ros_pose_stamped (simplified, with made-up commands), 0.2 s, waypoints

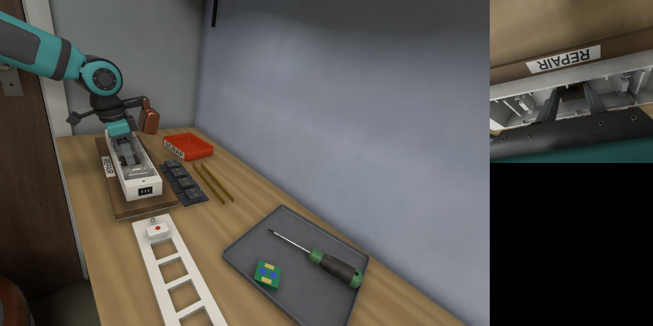R 557 204 53, 24 5 -97, -21 98 0, 46. Camera 584 -435 389, 43 78 -45, 90 -39 19
pose: {position: {x: 0.5571, y: 0.2040, z: 0.0530}, orientation: {x: -0.103, y: 0.987, z: 0.013, w: 0.122}}
gripper: {position: 0.0462}

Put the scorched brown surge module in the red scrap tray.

pose: {position: {x: 0.5572, y: 0.2043, z: 0.0576}, orientation: {x: -0.103, y: 0.987, z: 0.013, w: 0.122}}
gripper: {position: 0.0353}
